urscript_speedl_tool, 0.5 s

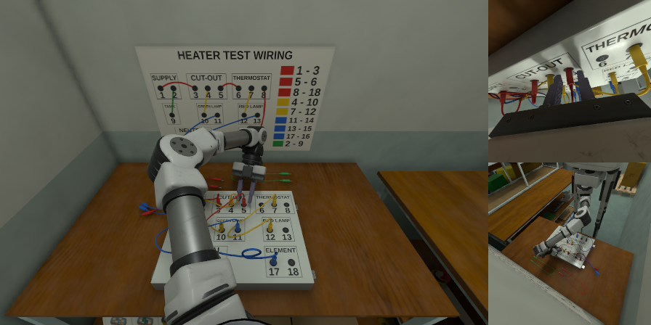R 1 539 464, -17 75 -64, 97 1 -25, 29. Base. Head 0 39. Camera 614, 0 63 78, 100 0 0

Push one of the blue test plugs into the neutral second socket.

speedl(in_tool([-0.025, -0.004, -0.095, -0.05, 0.08, -0.03]), a=5)
rq_move(188)
set_base([0.000, 0.000, 0.000])
set_head([0.00, 0.00])
